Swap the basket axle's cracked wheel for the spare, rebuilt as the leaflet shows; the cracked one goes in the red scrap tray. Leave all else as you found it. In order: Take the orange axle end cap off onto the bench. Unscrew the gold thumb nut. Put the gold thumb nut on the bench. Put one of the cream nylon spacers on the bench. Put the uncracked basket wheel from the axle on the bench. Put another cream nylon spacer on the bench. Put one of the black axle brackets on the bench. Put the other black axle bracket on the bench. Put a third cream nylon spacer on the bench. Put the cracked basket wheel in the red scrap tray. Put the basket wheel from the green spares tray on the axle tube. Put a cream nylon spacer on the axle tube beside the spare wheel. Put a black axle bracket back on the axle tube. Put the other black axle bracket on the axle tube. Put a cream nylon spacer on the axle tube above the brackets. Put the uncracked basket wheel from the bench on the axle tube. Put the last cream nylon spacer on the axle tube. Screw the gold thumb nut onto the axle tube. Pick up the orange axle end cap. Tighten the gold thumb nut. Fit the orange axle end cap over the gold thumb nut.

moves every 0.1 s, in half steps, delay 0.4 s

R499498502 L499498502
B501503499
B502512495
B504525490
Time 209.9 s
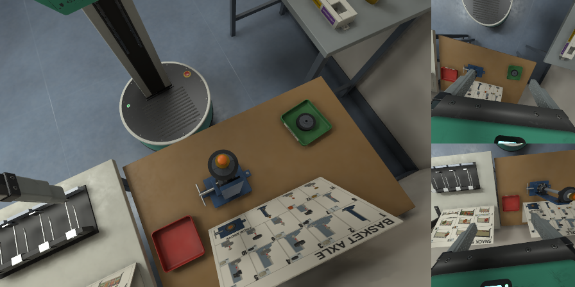C572 R431575255501600500587499550110e343534287 L508569365500600500586500551110e552529445

B506537486
R509496508 L509502508 B508547482
B510555479
B511561477
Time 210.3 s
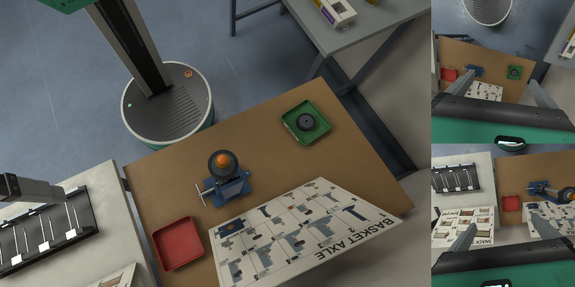C572 R432576255501600500587499549110e346534290 L511568364500600500587500549110e557529444

B511563476
B511564475
B511562476
B511558478
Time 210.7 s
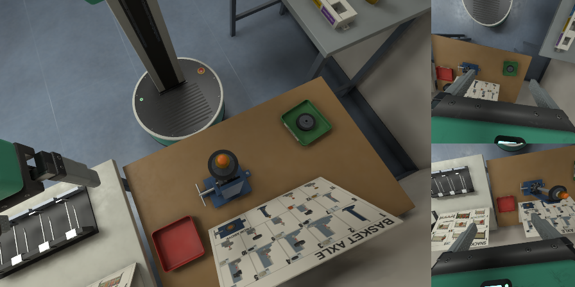C572 R445575262501600500590499543110e360534300 L530569366500600500590500544110e579529442

B509550481
B507541484
B505530488
B503518493
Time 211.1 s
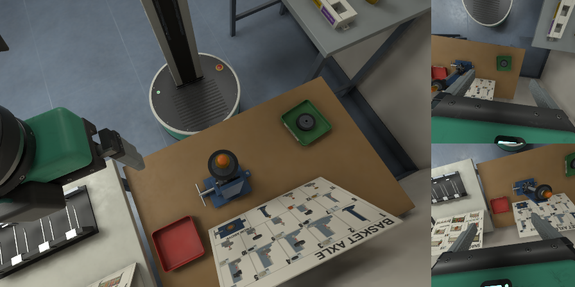C572 R459575268501600500593499537110e376534312 L551569365499600500593500538110e605529438

hold
hold
hold
hold
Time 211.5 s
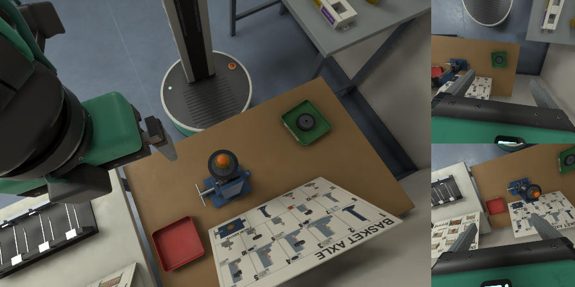C572 R466575270501600500594500533110e385534317 L562569364499600500594501534110e618529435

hold
hold
hold
hold
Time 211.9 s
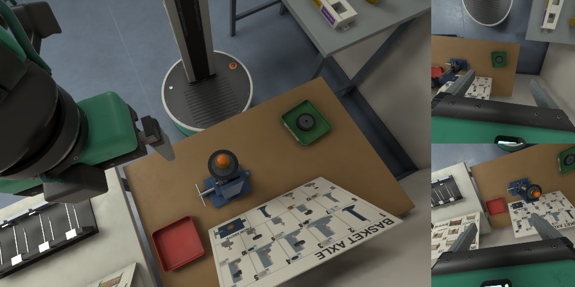C572 R465575270501600500594499533110e385534317 L561569364500600500594500534110e619529435

hold
R499506502e505510498 L497506501e499508496
R499520502e505524498 L499520502e499522496
R499536502e505538498 L499536502e499538496
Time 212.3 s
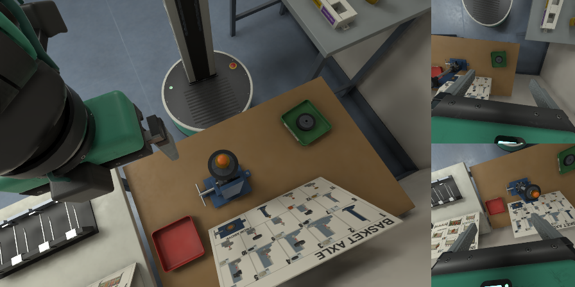C572 R466575270501600500594499533110e385534317 L561569364500600500594500534110e619529435

R499548502e503548497 L499548502e501546496
R499552502e503550497 L499552502e501548496
R497546503e503546497 L499546504e501544496
R497538503e505542498 L497538503e499540496
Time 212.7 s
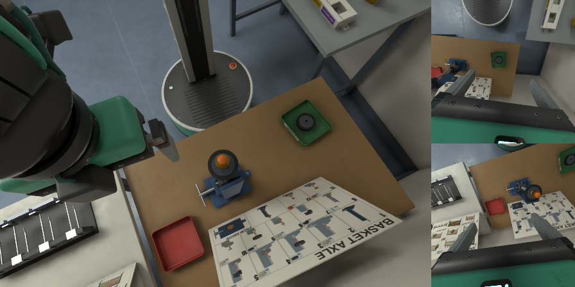C572 R466580270501600500594499533110e385538317 L561573364500600500594500534110e619533435

R499534504e505540498 L497534503e499538496
R499530504e507538498 L499530502e497536497
R499516502e508526501 L499516502e497524497
hold
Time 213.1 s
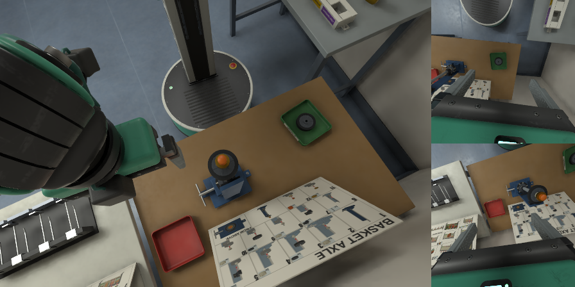C572 R466590270501600500594499533110e385548317 L561584364500600500594500534110e619543435

hold
hold
hold
R478502507500508500460
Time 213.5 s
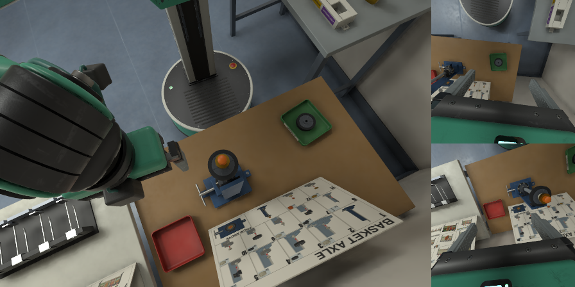C572 R466594270501600500594499534110e385553317 L561588364499600500594500534110e619548435

R454502515500516500460
R426502522500524500460
R408504526500532500468
R401506528500534500500
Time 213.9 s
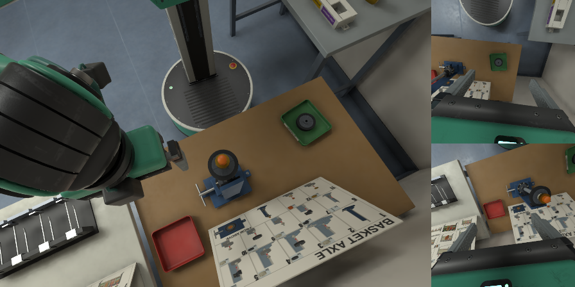C572 R464594270501600500595499531109e384553318 L561588364499600500594500534110e619548435

R404506529500534500500e423508538
R421504525501528503500e439508533
R443502518501520503500e460510522
R471500511
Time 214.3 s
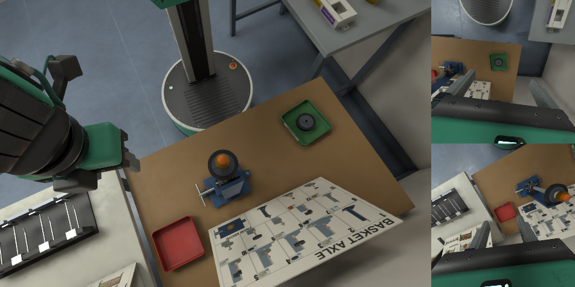C572 R447595275501600500599499511055e367556324 L561588364500600500594500534110e619548435

R492498504500504500500
R501498503
hold
hold
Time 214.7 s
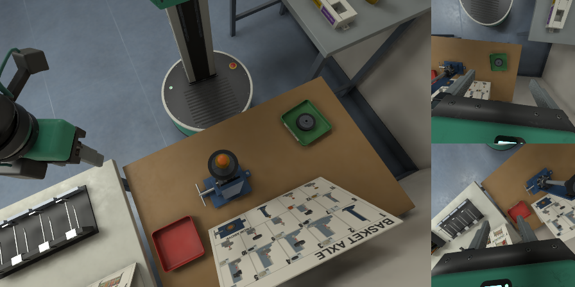C572 R434596278500600500600500495055e358557329 L561588364500600500594500534110e619548435

hold
R499498504 L499498502
R499496504
hold
hold
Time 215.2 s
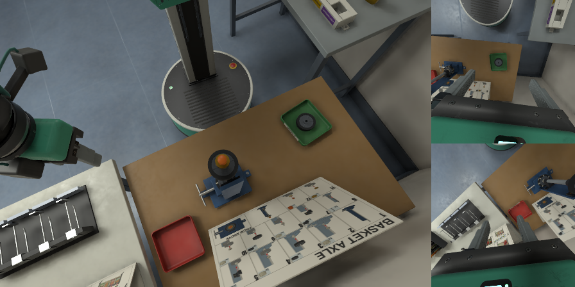C572 R434596279500600500600500495055e357557329 L561588364500600500594500534110e619548435

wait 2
L499500497498500499500
L500500487494500500500
L500500477488502498500
L501498467484502496500
L501498456481504495500
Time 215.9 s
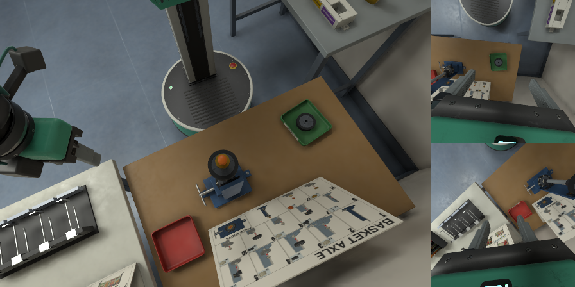C572 R434596279500600500600500495055e356557329 L561588364500600500594500534110e619548435

L501496445476504496500e494492487
L500494436470506494500e494490487
L499488427467508492500e494494481
L497482418463510491500e495496479
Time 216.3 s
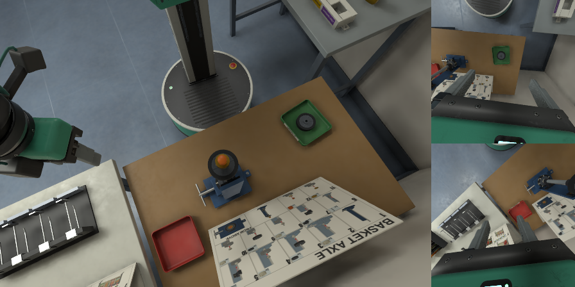C572 R434596279500600500600500495055e357557329 L561588358502600491594501533110e618548434

L498476410457514489500e493496478
L494468404453518488500e493496478
L488458402452520487500e492496476
L483448400449524484500e490496473
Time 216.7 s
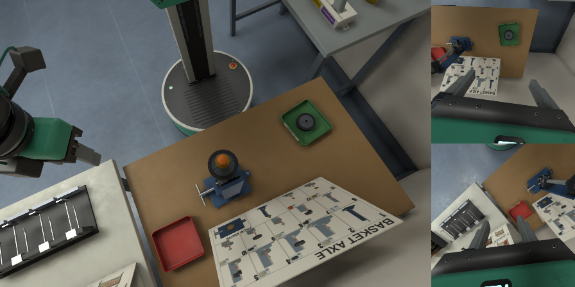C572 R434596279500600500600500495055e356557329 L562586341506594467596503527110e617546429

L474440399446528479500e489496471
L464432404445534476500e488498468
L451424412444538473500e489498466
L439420423441542470500e489498466
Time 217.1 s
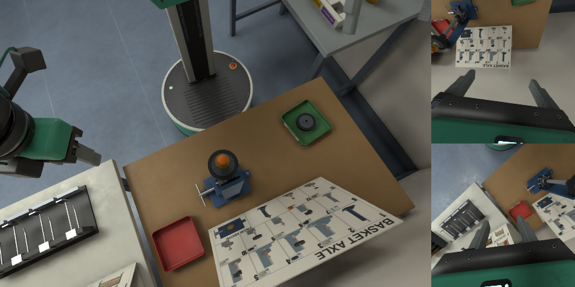C572 R434596279500600500600500495055e356557329 L560578319508576436599499512110e615545425

L424418434442546466500e487500466
L410422449443550463500e486502463
L398430465443554458500e484504460
L387440483444556454500e484502460
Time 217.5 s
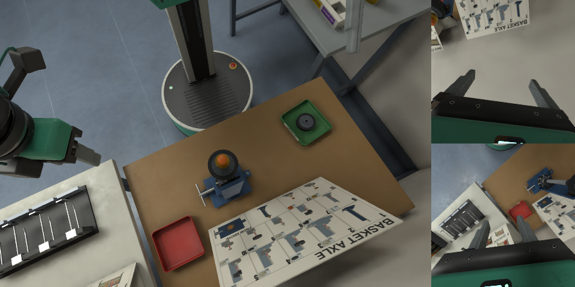C572 R434596279500600500600500495055e356557329 L550563300499544410597479489110e612544418

L378458503448558449500e483504460
L372478518451560446500e481506459
L371498532453562443500e481510457
L377522545456564440500e481510457
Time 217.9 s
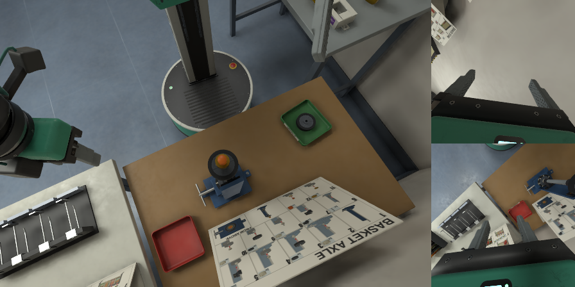C572 R434596279500600500600500495055e356557329 L529549291471511405577443470110e609543410

L387546555457564438500
L399566562461562437500e479514457
L415582565464560436500e479516457
L432592565468558435500e480522455
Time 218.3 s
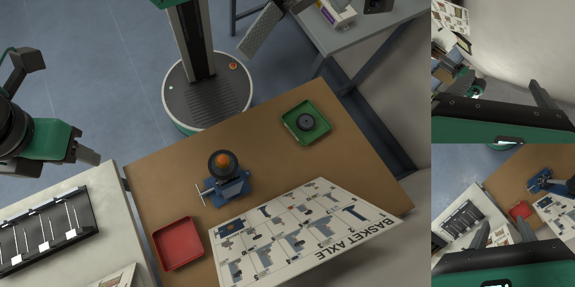C572 R434596279500600500600500495055e356557329 L503548296435503424531409471110e604543402

L451594561471556439500e484528456
L466592554474552442500e482532455
L479586546475546444500e484538456
L492578535476540449500e486544457
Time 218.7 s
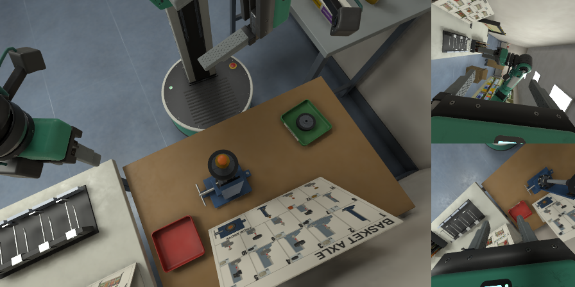C572 R434596279500600500600500495055e356557329 L485562306415520452482402491110e601544396

L503566522477532451500e488550457
L511556510478526456500e487552459
L518548498477520458500e488552464
L524538487477514462500e487554466
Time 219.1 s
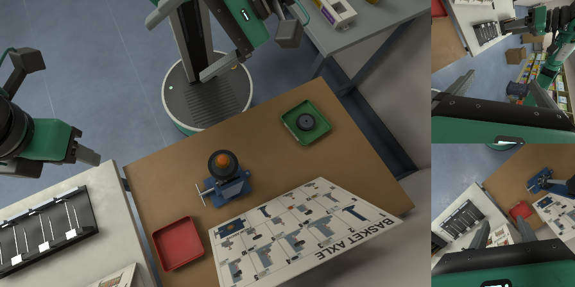C572 R434596279500600500600500495055e356557329 L479583317418553478443422526110e597552385

L527530478479508465500e489550471
L531522473480502467500e487548472
L534516472481498470500e489546477
L535510468480496474500e487544478
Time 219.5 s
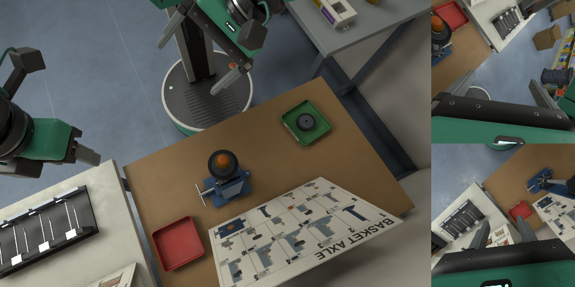C572 R434596279500600500600500495055e356557329 L482594316435573479428449547110e594563378

L535506468483494477500e488542481
L534502470484492479500e489540483
L535500472486490480500e488534485
L532498475489490483500e490528488
